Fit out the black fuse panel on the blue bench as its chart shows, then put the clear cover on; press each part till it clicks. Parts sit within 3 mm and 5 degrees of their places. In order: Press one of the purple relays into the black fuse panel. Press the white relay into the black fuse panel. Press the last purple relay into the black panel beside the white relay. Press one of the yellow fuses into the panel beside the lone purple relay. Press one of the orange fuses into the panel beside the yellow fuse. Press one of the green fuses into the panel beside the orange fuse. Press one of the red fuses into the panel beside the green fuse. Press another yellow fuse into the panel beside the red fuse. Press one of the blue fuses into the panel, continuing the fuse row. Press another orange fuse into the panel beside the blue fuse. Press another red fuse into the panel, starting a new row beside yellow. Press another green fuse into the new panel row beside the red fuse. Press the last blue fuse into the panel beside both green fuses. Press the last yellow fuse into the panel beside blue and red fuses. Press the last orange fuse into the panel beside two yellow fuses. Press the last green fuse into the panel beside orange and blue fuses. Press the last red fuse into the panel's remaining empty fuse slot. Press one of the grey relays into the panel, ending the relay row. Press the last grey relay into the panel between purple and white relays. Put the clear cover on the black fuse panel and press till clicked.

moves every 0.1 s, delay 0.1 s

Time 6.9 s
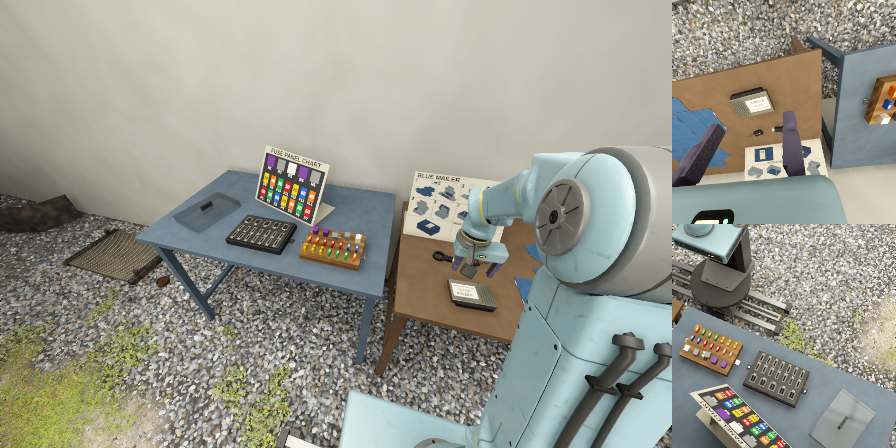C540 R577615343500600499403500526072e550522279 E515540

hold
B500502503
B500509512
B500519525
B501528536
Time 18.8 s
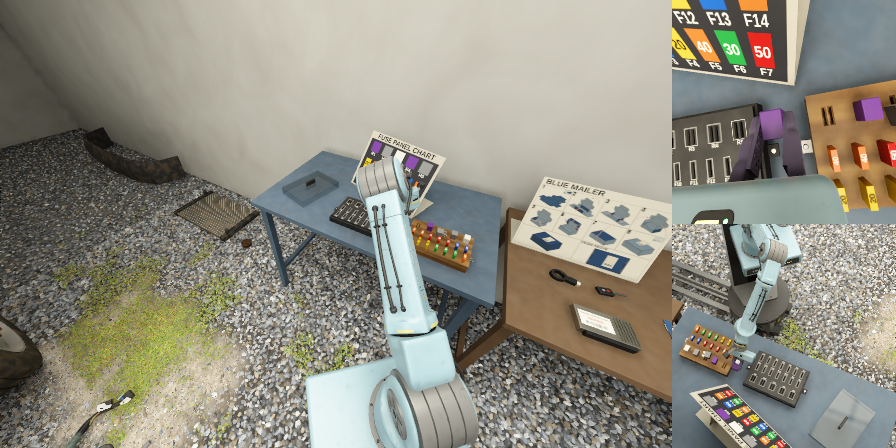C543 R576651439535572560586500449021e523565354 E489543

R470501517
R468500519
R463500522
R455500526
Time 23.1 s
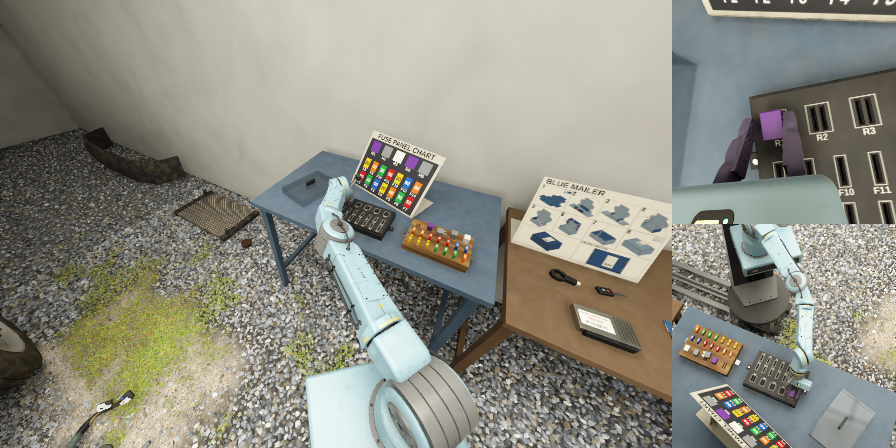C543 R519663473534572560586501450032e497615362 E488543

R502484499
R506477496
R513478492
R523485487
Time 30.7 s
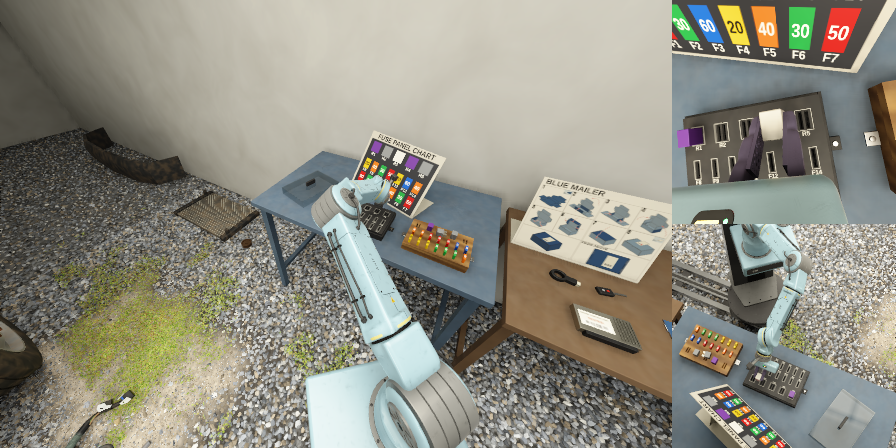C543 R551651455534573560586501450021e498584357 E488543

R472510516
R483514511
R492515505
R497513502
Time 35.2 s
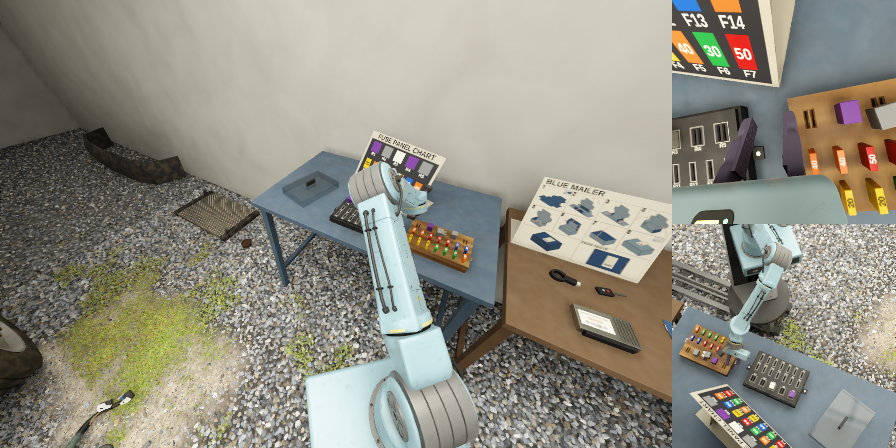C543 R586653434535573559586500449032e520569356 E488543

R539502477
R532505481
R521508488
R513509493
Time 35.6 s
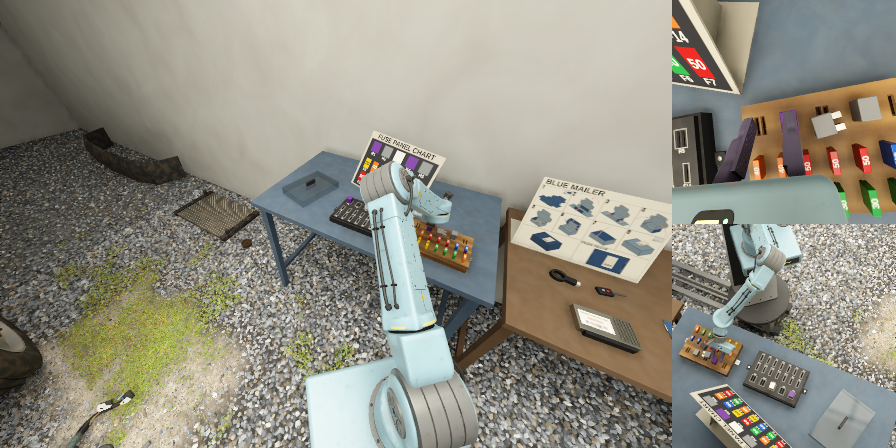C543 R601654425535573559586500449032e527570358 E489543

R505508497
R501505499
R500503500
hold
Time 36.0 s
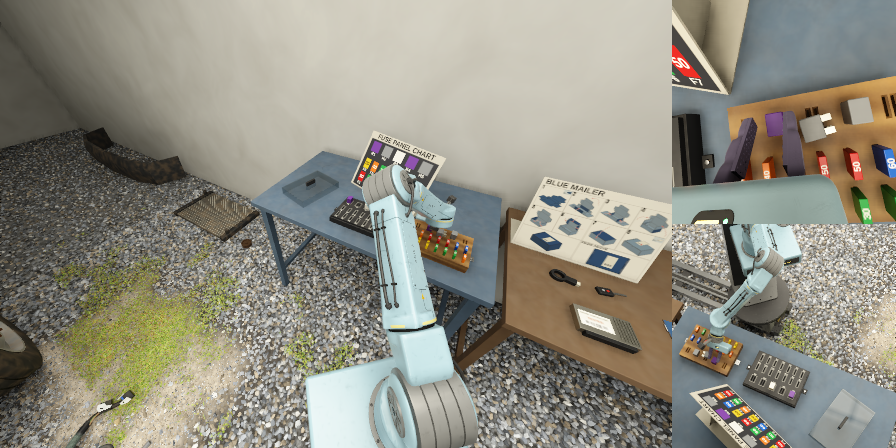C543 R603657424535573559586500449032e528572359 E488543

R500501500
hold
hold
R500506500501500500500
R500512500
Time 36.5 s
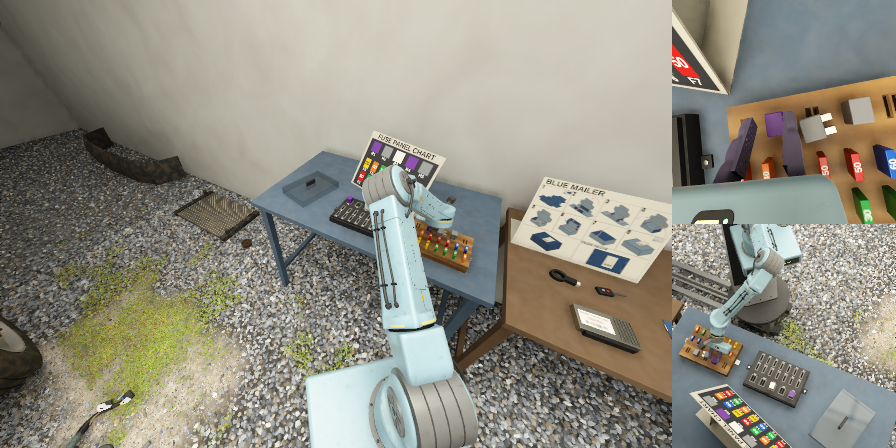C543 R603658424535573559586500449032e528573360 E488543

R499515500
R499513501
R499509501
R498505502
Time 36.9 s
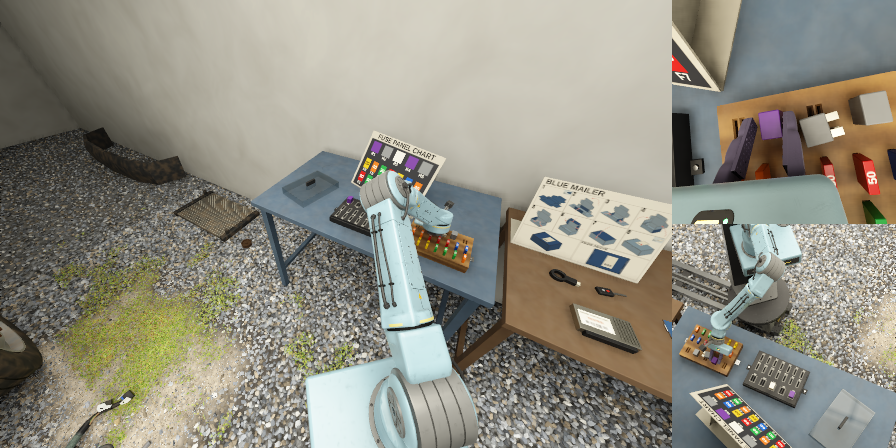C543 R603664424535572560586501449032e527577362 E488543

hold
R499501500
R500500500500500500468
hold
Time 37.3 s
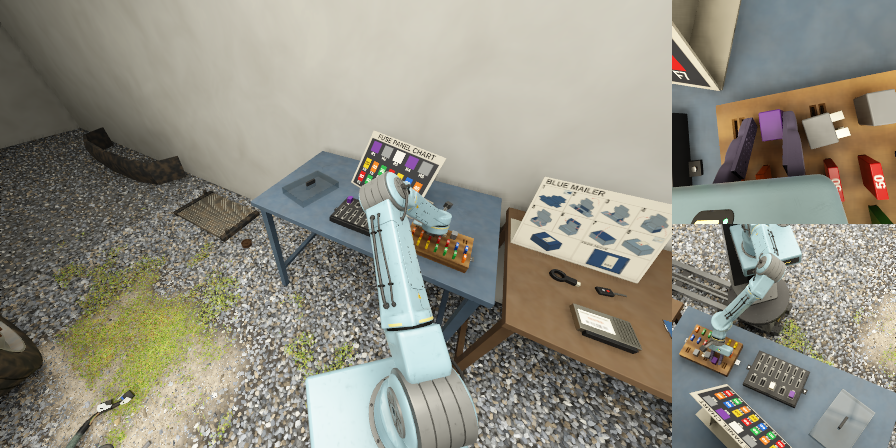C543 R602664424535572560586501449031e527578362 E488543

R500500500
hold
hold
hold
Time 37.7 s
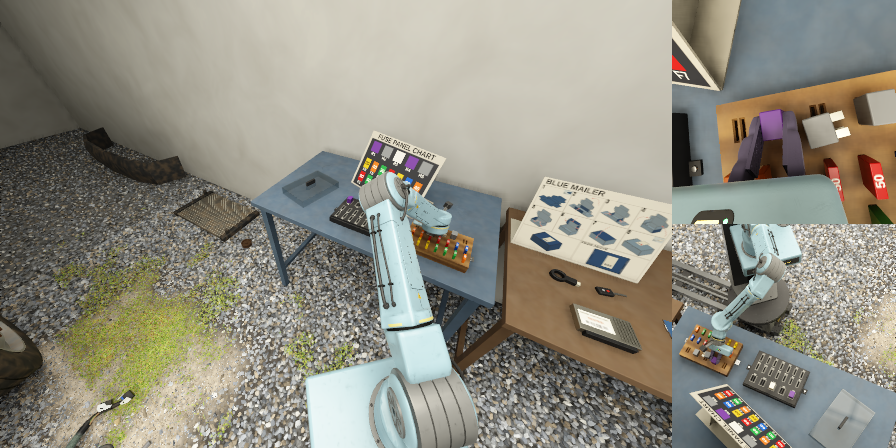C543 R602664424535572560586501449021e527578362 E488543

R500499500
R500492500
R500483500
R497475502
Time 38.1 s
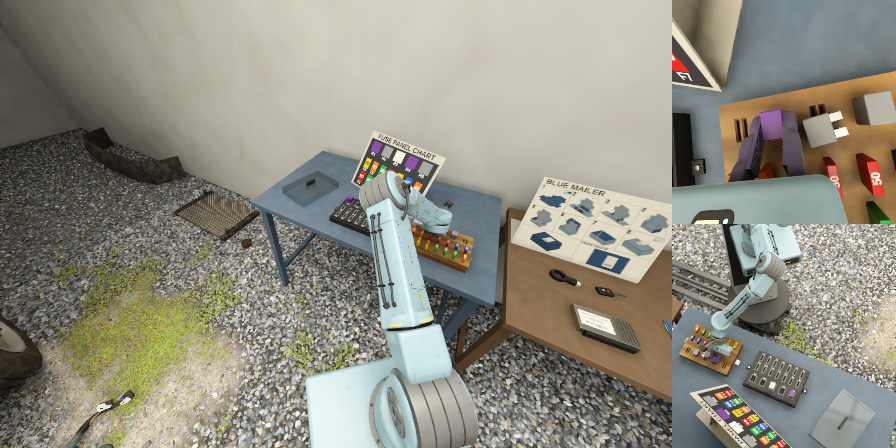C543 R602662424535572560586500449021e527577362 E488543

R492473505
R482478510
R473486515
R464494522
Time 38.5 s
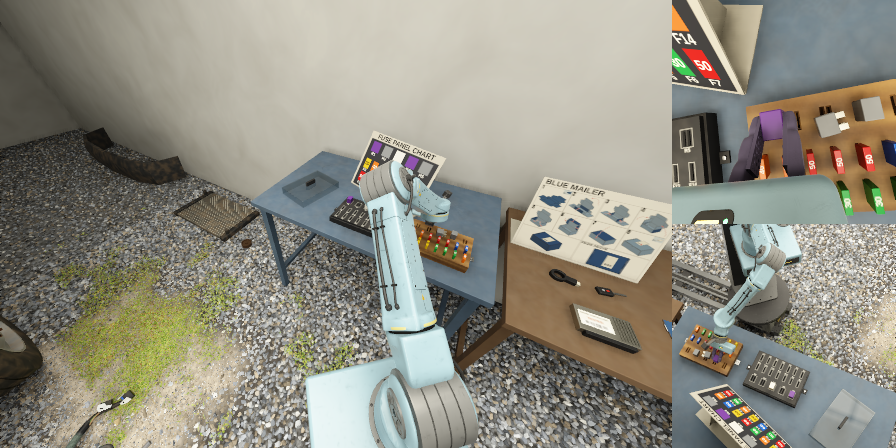C543 R597652427535572560586501449021e526569357 E488543

R459498525e482500497
R457500525
R460500523e483505499
R462500522e476512501
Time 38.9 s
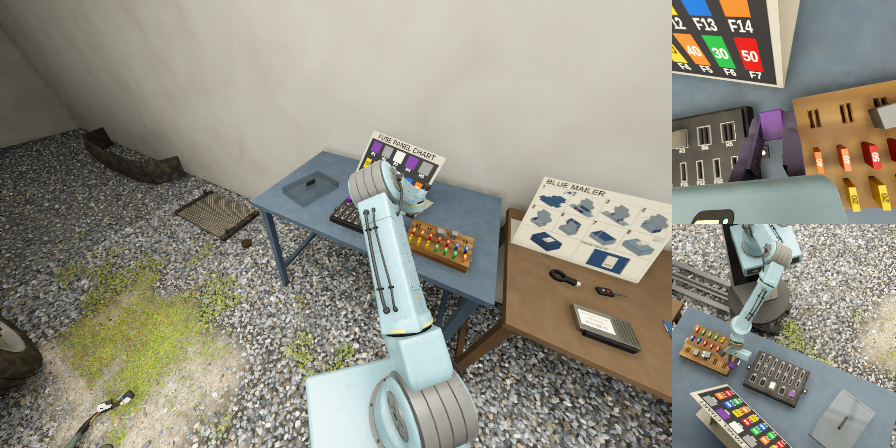C543 R579651437535572560586501449021e520567355 E489543

R462501522e465524503
R462500523e461530503
R459501524499500500500
R459502523
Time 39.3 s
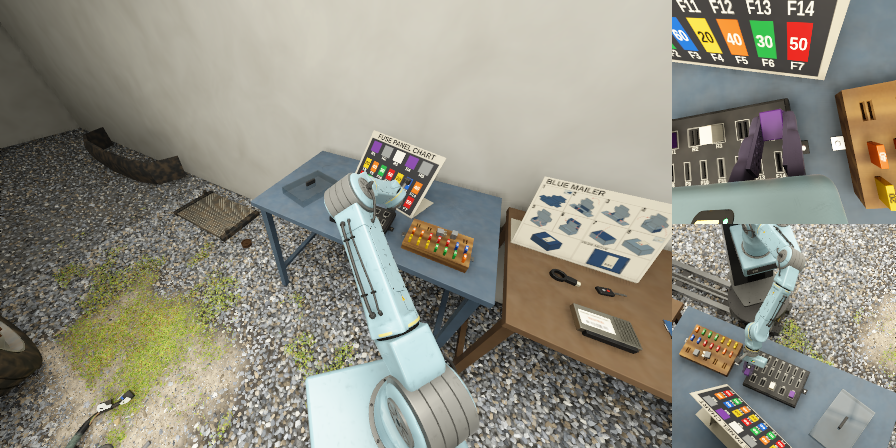C543 R563651447535572560586500449021e506576356 E489543

R467508519
R478513513
R489515507
R495514503
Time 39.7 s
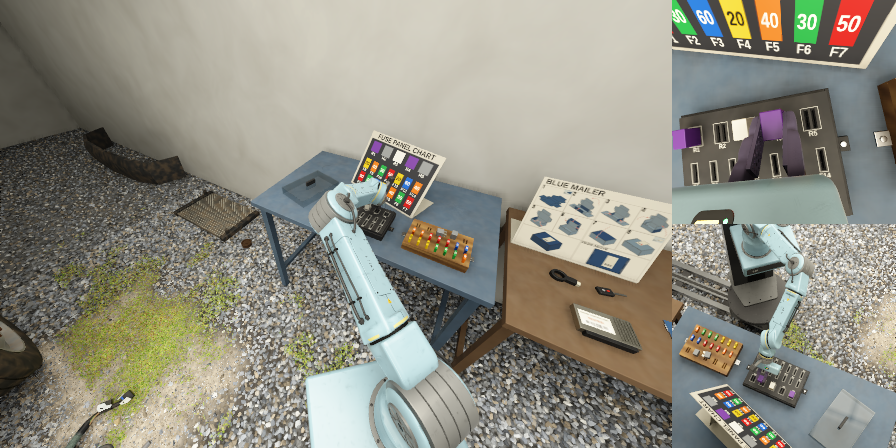C543 R550655455535573559586500449021e496589357 E488543

R499511501
R500506500
hold
R500501500
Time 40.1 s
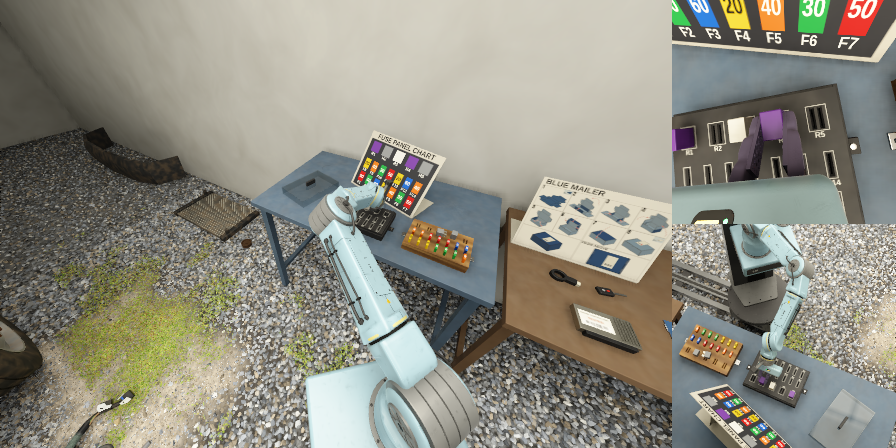C543 R550659455535573559586500449021e496592358 E488543

hold
hold
hold
R500502499
R500505499
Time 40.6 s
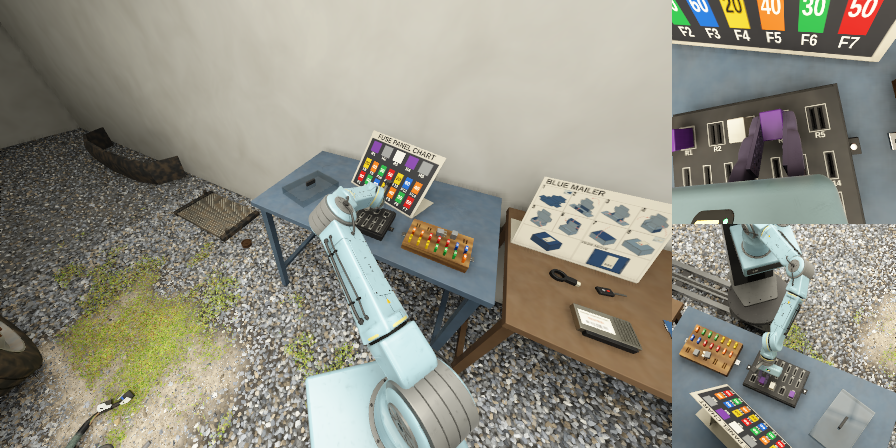C543 R550659455535573559586500449021e496592358 E488543

R500508500
R501509500
R500510500
R500514499
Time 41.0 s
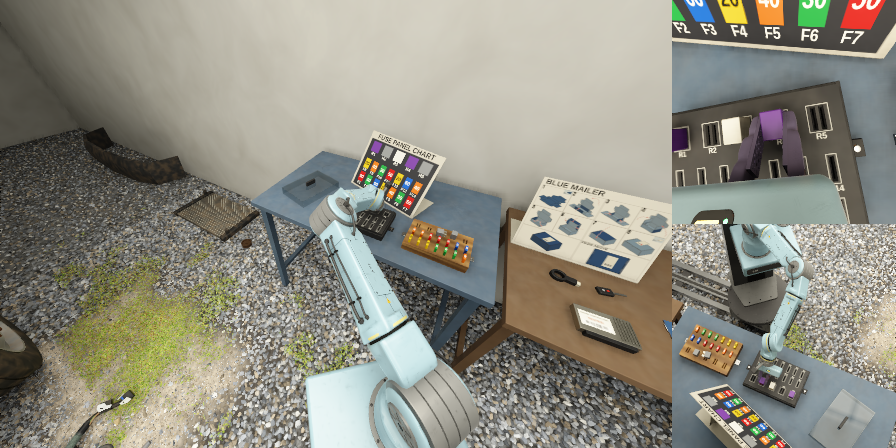C543 R550662455535572560586501449021e496593359 E488543

R500521499
R500527499
R501528500
R500524500
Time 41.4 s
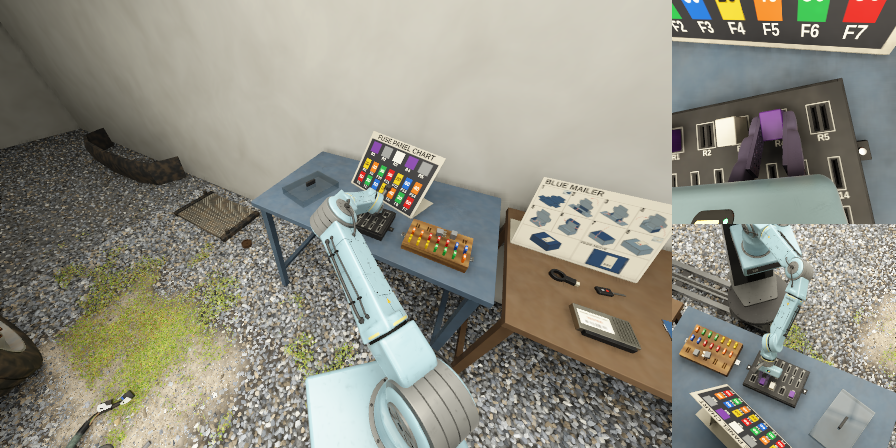C543 R550664456535571561586502449021e496594360 E488543

R500515499
R500506499
R501501499
R501499499
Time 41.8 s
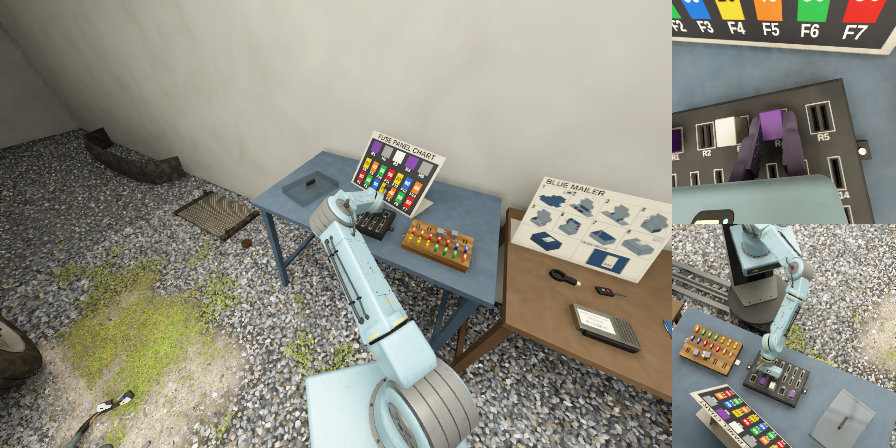C543 R550664455535571561586501449021e496594359 E488543

R501498499
hold
R500498499
hold
R500498499499500500511
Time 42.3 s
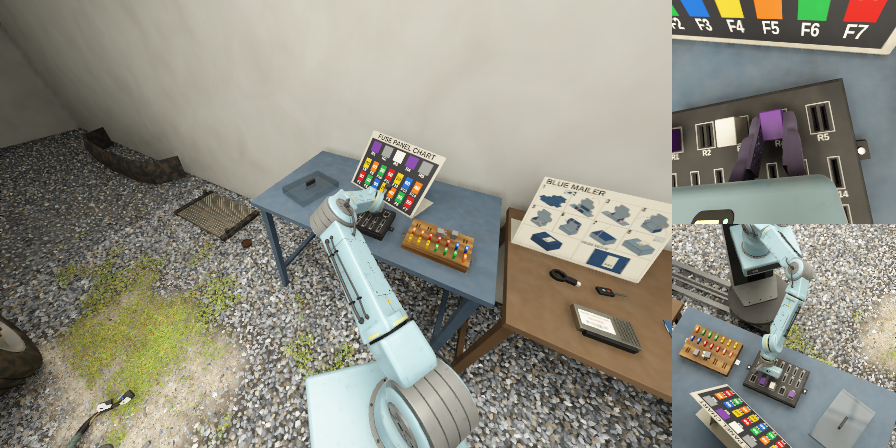C543 R550664455535572560586501449021e496594359 E488543

hold
hold
hold
R500499500
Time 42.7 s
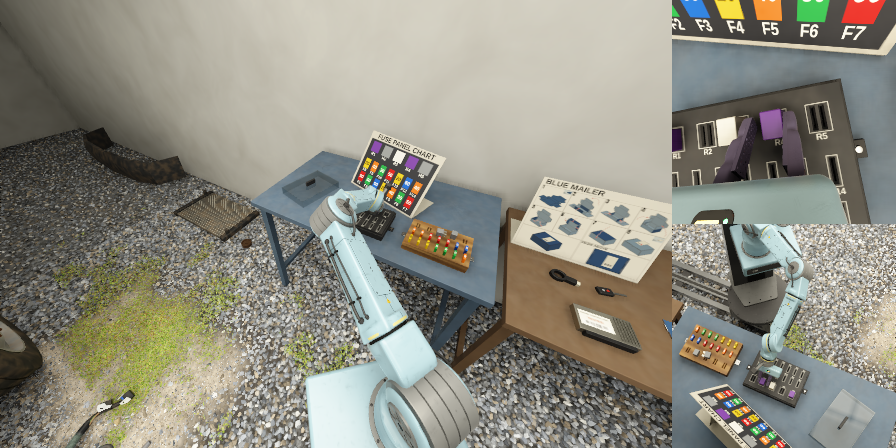C543 R550663455535573559586500449032e496594359 E488543

R501490499
R502481498500500500487
R505479493
R508482487499500500500
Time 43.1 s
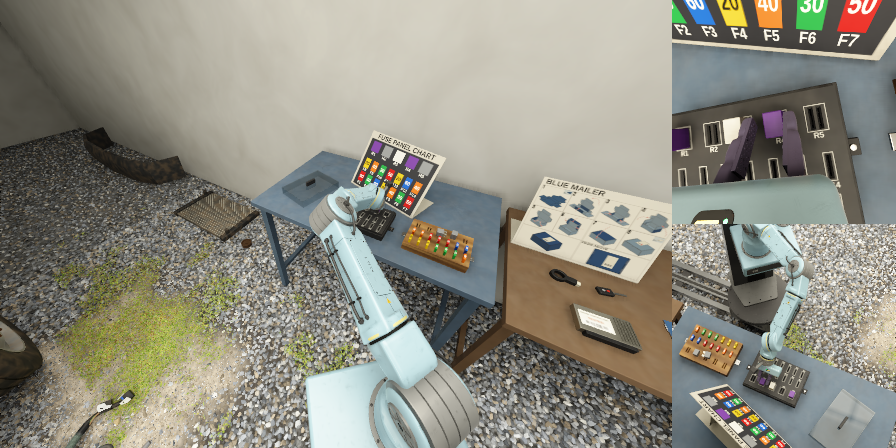C543 R550659455535573559586500449029e496591358 E488543

R514487477498500501500
R518493467497500502500
R523498460497500502500
R524500457496500503500
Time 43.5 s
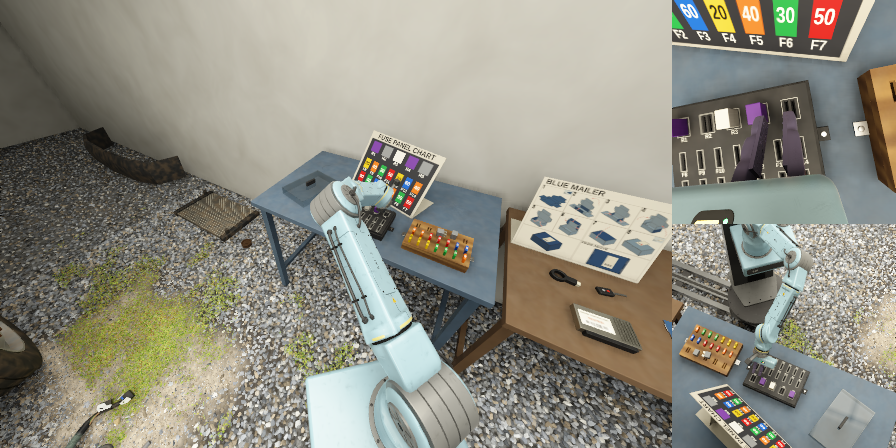C543 R556653445534575557586500449019e499578354 E489543

R525501456495500503500
R524501456496500502500e522471490
R524501457496500502500e515479491
R524502458496500502500e510485493
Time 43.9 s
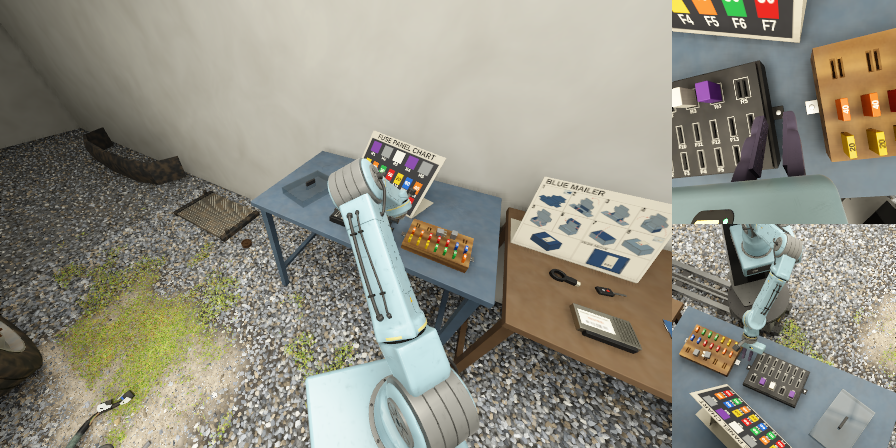C543 R566653426531579553586501449019e509562350 E488543

R520504465497500501500e505493496
R516506472498500501500e502498499
R510508482
R506510490
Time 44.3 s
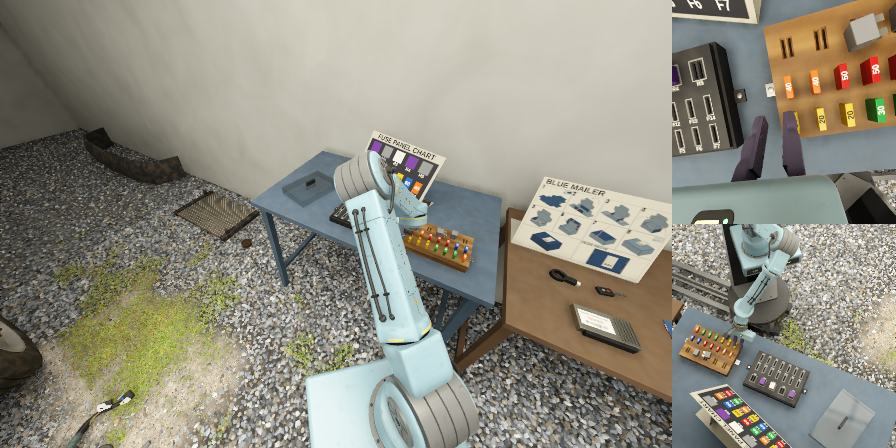C543 R575655411529582550586500449019e512558348 E488543

R502509496
R501506499
R500503500
hold
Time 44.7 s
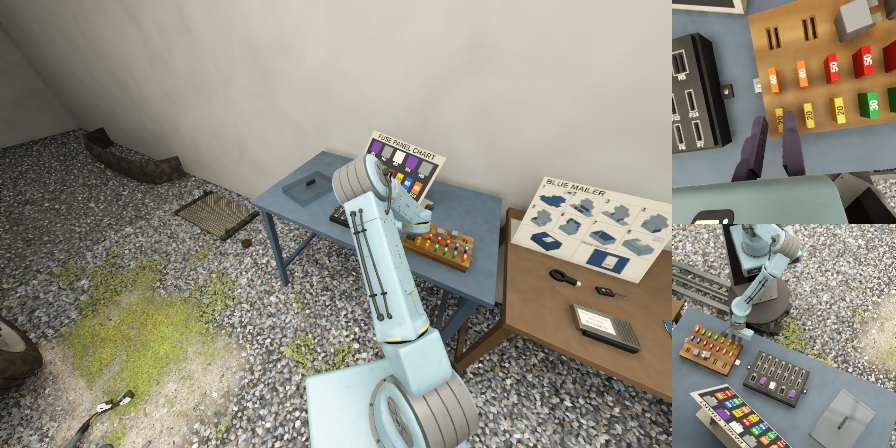C543 R576658408529582550586500449019e511561349 E488543

hold
hold
R500506500
R500511500
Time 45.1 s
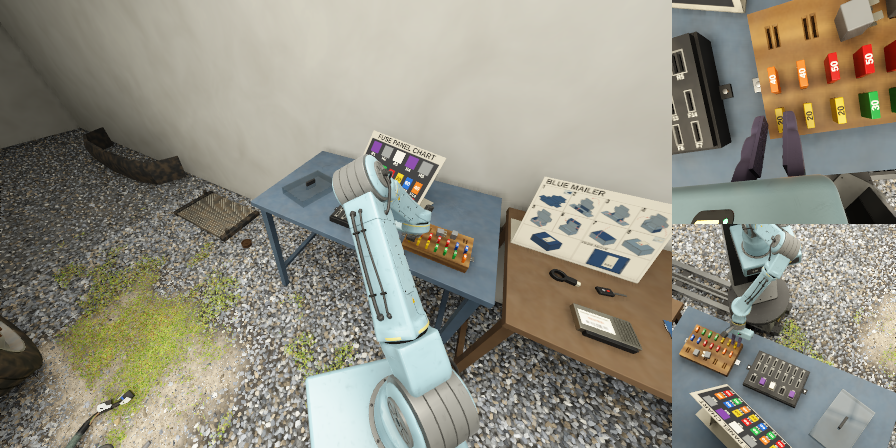C543 R576659408529582549586501449019e511561349 E488543

R500513500
R500510501
R499507501
R498504501
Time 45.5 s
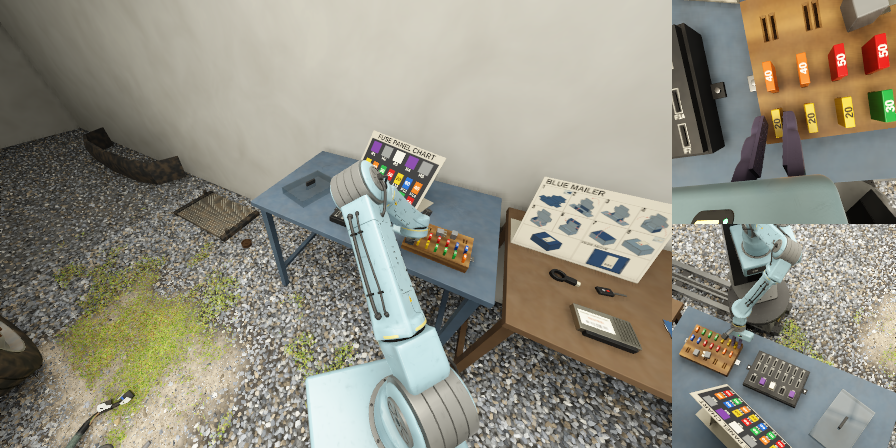C543 R576664408529582549586500449019e510566352 E488543

R498502501
hold
R500500500
R500500499500500500481
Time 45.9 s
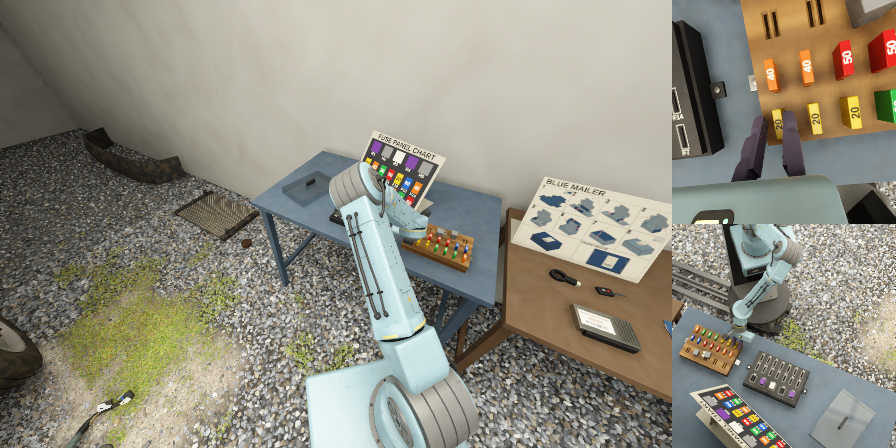C543 R576664408529582549586500449019e509567352 E488543

R500500500
hold
R500500500
hold
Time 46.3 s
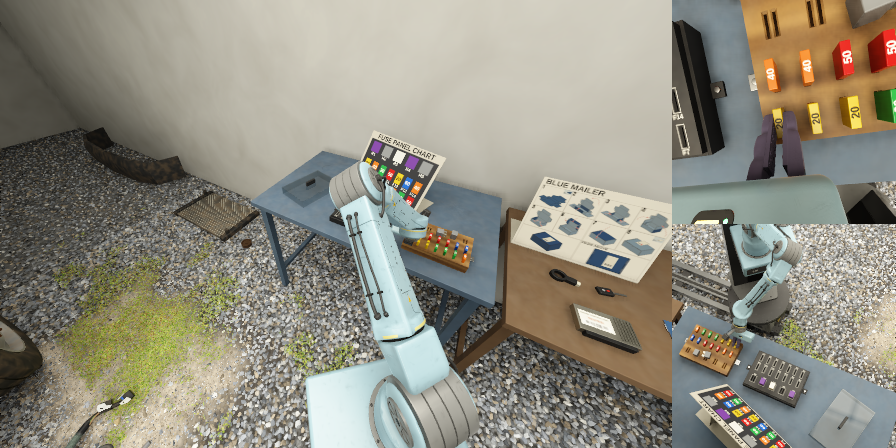C543 R575664408529582549586500449008e509567352 E488543

hold
R500498500
R500491500
R500483500
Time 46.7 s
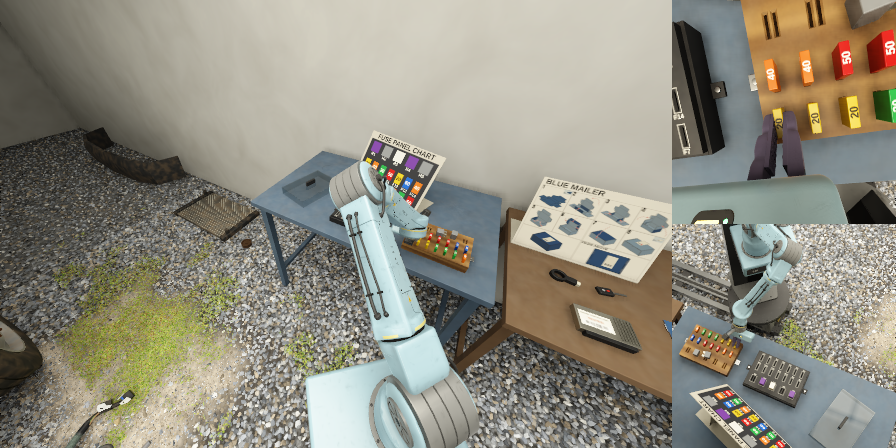C543 R576664408529582549586500449008e509567352 E488543

R497475502
R492473506
R483478513
R475488520e499490492
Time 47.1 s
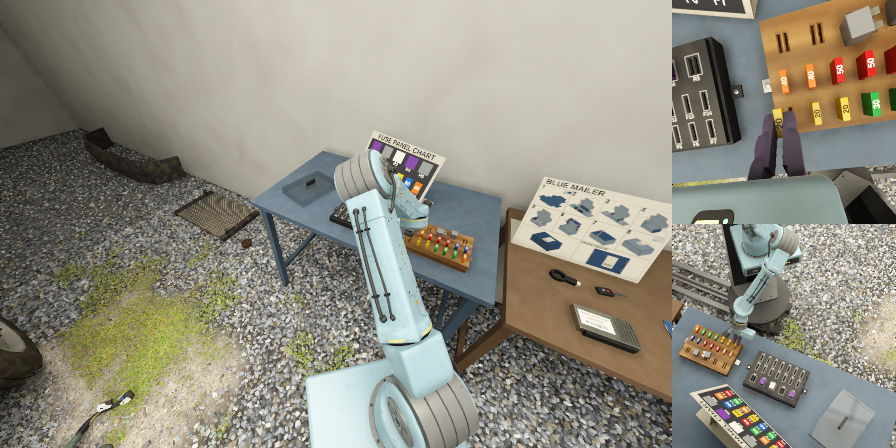C543 R573653410529582549586500449008e512557347 E489543

R468495526e488502498
R464498529e472516502
R459500532e460527504
R457501533499500500500
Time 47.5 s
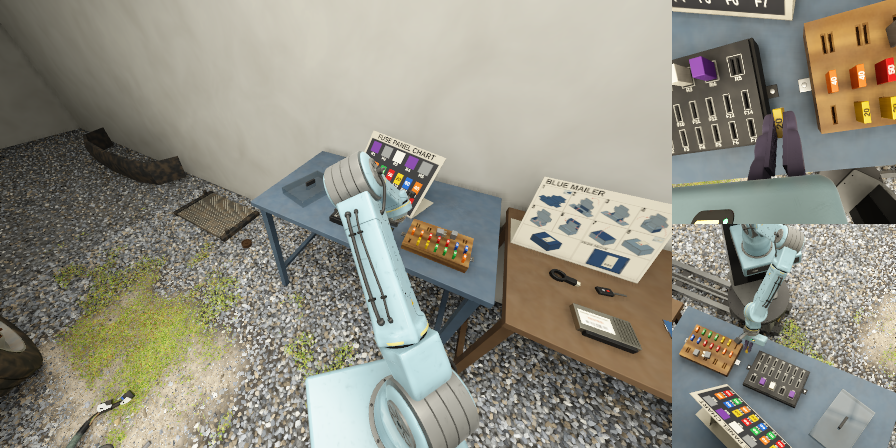C543 R559651422529582550586501449008e507558345 E488543

R458500533
R459500533
R458500532
R458500532
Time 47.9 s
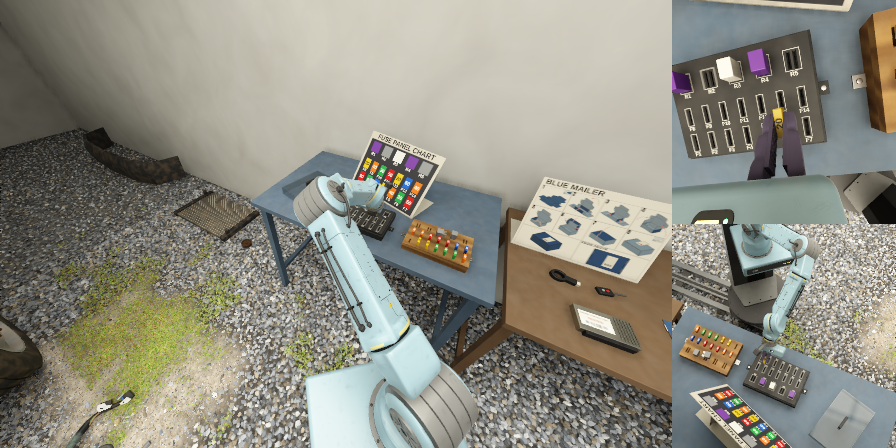C543 R541651436529582549586500449008e490573347 E488543

R457500534
R459501533
R459501533
R460501531
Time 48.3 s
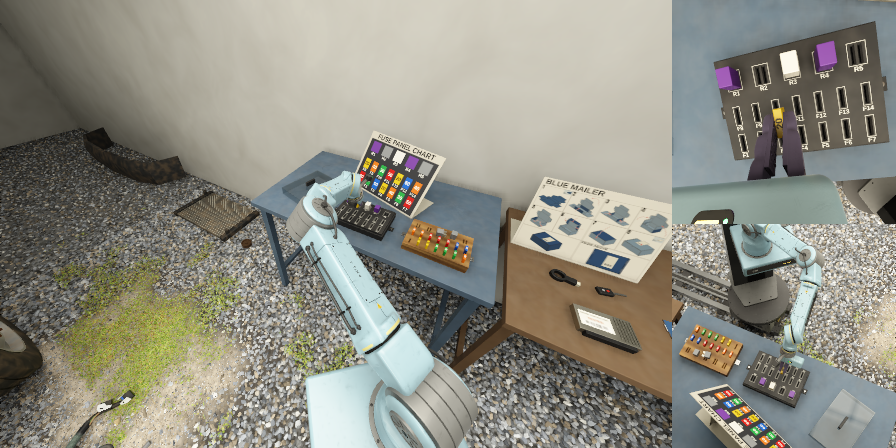C543 R523651450529582549586500449008e484587350 E488543

R466505527
R476511520
R486514513
R493515506
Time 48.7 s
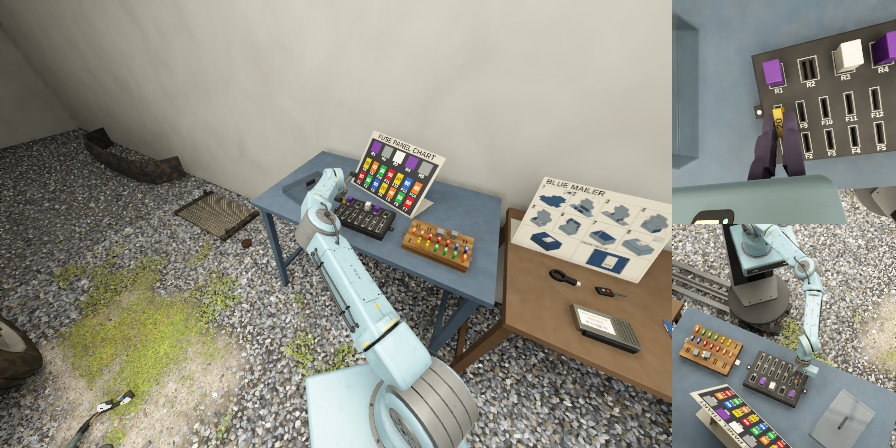C543 R509655461529582549586500449008e486599355 E488543

R497512502
R499507501
R500504500
hold
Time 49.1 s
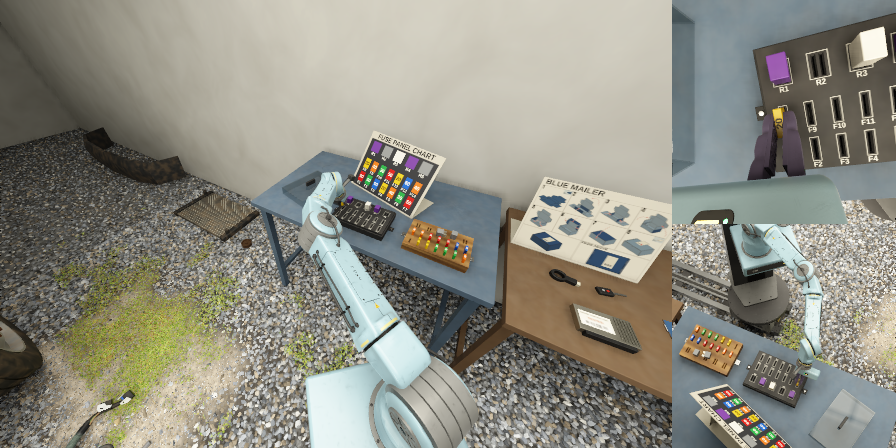C543 R508659462529582549586500449008e487604356 E488543

hold
hold
R500503500
R500505499
R500508499
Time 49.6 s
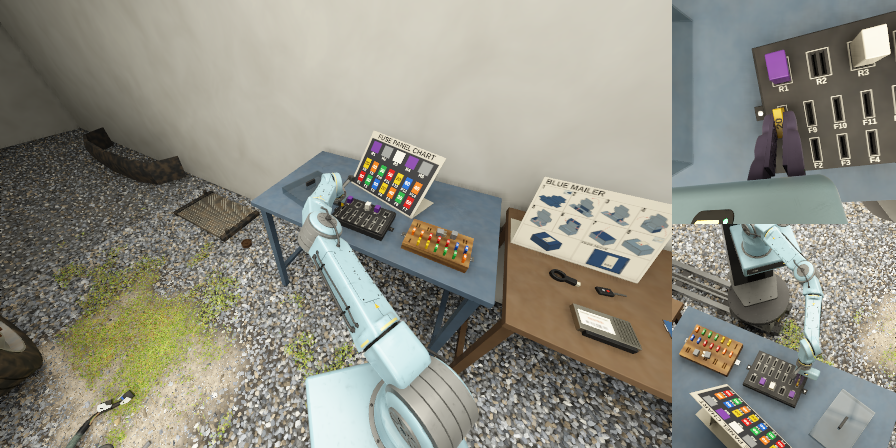C543 R508660462529582549586500449008e487604356 E488543

R500508500
R500510500
R501513500
R500517499
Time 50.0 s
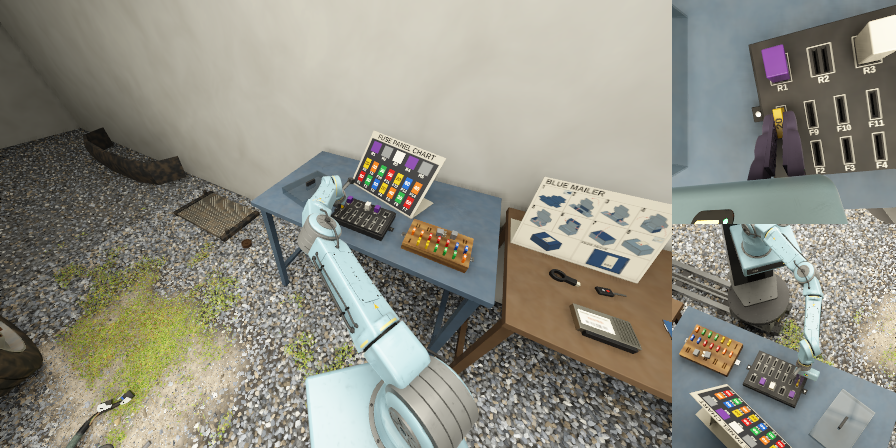C543 R508663462529582550586501449008e486606356 E488543

R500518499
R500518500
hold
R501510499
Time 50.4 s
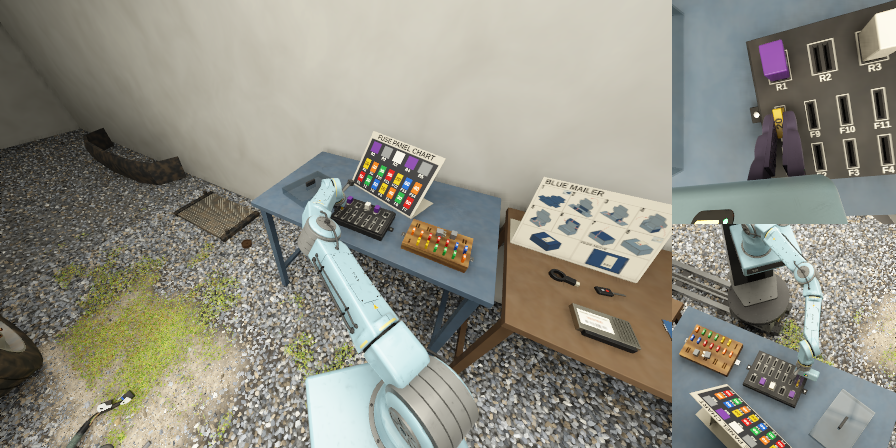C543 R508665462529581551586501449008e486608357 E488543

R501504499
R500500499
R500497499
hold
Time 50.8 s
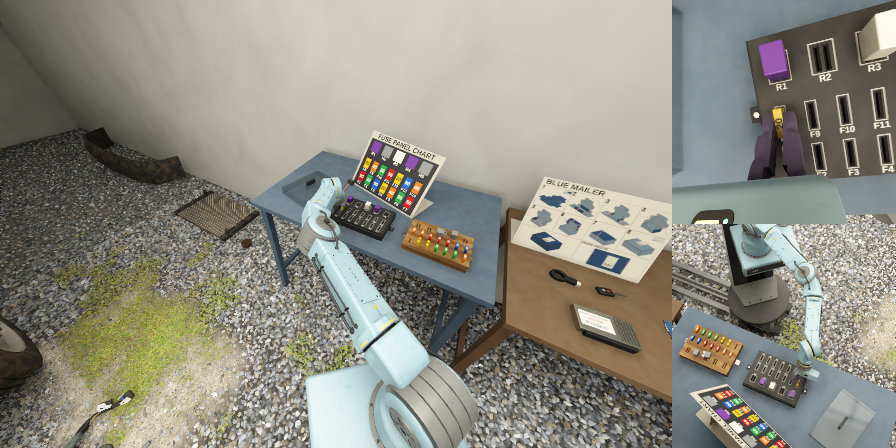C543 R508664462529582550586501449008e486607356 E488543

hold
R500497499499500500511
hold
hold
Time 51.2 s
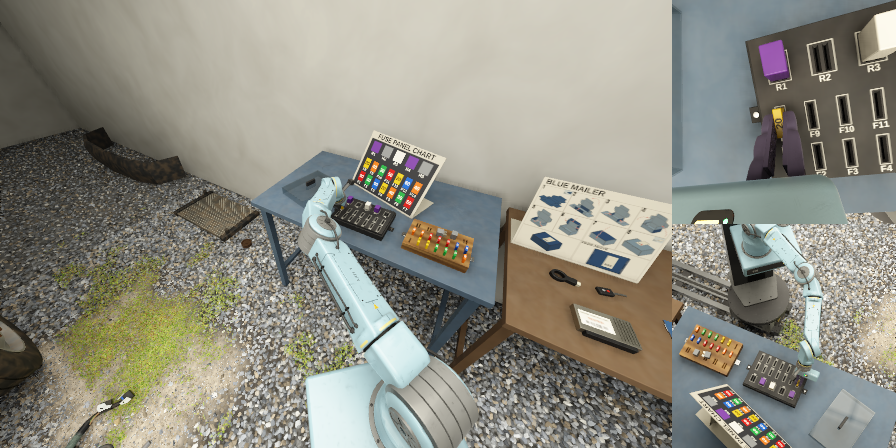C543 R508664462529582549586500449012e487607356 E488543

R500500500
R501495500
R502484499
R507478496
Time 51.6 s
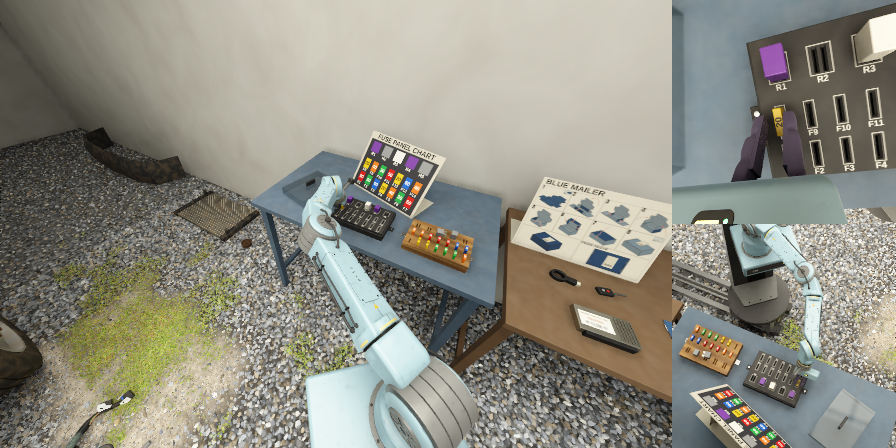C543 R509662461529582549586500449019e487606356 E488543

R514479492
R525486486
R536492479
R543497475
